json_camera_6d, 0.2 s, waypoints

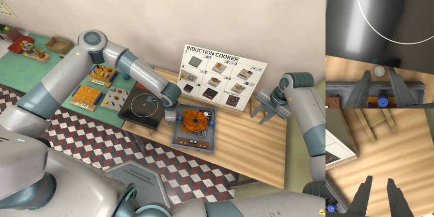R 436 45 756, 3 49 87, 64 66 -39, 33. L 37 53 870, 3 42 91, 0 -91 42, 39. Base. Camera 828, -3 -48 -87
{"right": {"position": [0.436, 0.045, 0.756], "rotation": [0.770, -0.567, 0.291, 0.637, 0.662, -0.395], "gripper": 0.033}, "left": {"position": [0.037, 0.053, 0.870], "rotation": [-1.000, 0.012, 0.028, 0.001, -0.907, 0.421], "gripper": 0.039}, "base": [0.000, 0.000, 0.000]}

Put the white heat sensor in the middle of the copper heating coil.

{"right": {"position": [0.436, 0.045, 0.756], "rotation": [0.770, -0.567, 0.291, 0.637, 0.662, -0.395], "gripper": 0.033}, "left": {"position": [0.038, 0.058, 0.882], "rotation": [-0.999, 0.014, 0.032, 0.001, -0.906, 0.422], "gripper": 0.039}, "base": [0.000, 0.000, 0.000]}
